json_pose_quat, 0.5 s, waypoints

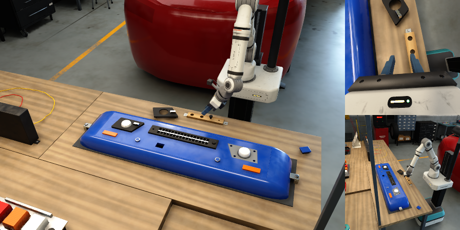R 437 -106 93, -4 -56 -83, -100 8 -1, 40. Base. Camera 1667 212 1060, -73 -30 -62, -36 93 -2
{"arm": {"position": [0.437, -0.106, 0.093], "rotation": [0.214, 0.648, -0.703, 0.201], "gripper": 0.040}, "base": [0.000, 0.000, 0.000]}

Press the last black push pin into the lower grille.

{"arm": {"position": [0.397, -0.074, 0.078], "rotation": [0.219, 0.627, -0.723, 0.191]}}
